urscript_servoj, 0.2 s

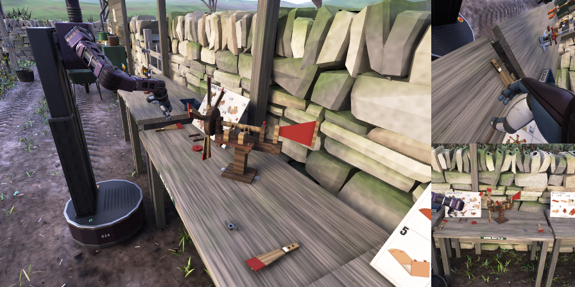R joints 40 58 -65 101 66 -52 -63, 457 -237 135, 37 -32 -87, -1 94 -35, 33, tips 13 17 104, 20 62 105, 5 62 105, -8 34 56, -18 33 50. Torso joints 808. Base. Camera 266 -1545 617, 31 84 -44, 94 -33 3
servoj([0.6947, 1.0168, -1.1315, 1.7590, 1.1484, -0.9014, -1.0947])
rq_move(152)
set_thumb([0.013, 0.017, 0.104])
set_index([0.020, 0.062, 0.105])
set_middle([0.005, 0.062, 0.105])
set_ring([-0.008, 0.034, 0.056])
set_little([-0.018, 0.033, 0.050])
set_torso([0.808])
set_base([0.000, 0.000, 0.0000])

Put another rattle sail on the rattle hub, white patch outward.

servoj([0.6865, 0.9182, -1.1398, 1.6817, 1.2994, -0.9287, -1.1440])
set_thumb([0.013, 0.016, 0.105])
set_ring([-0.008, 0.034, 0.055])
set_little([-0.017, 0.033, 0.050])
